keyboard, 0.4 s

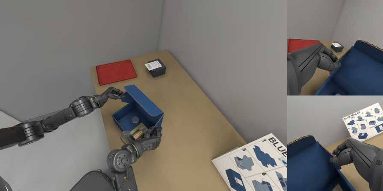R 61 549 215, 22 45 87, 97 -5 -22, 0, tips 13 33 104, 18 47 106, 2 45 106, -10 44 101, -23 40 92. L -94 547 393, 89 45 9, 8 5 -100, 0, tips 15 -31 104, 16 -45 106, 3 -44 106, -10 -40 101, -24 -40 92. Base. Camera 1571, 2 81 58, 100 -2 0

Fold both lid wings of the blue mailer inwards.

R> a21 f22 s10 k4 e2 l7 thumb -1 -2 1 L> a14 f22 s21 i8 q2 j3 x1 thumb -2 2 1
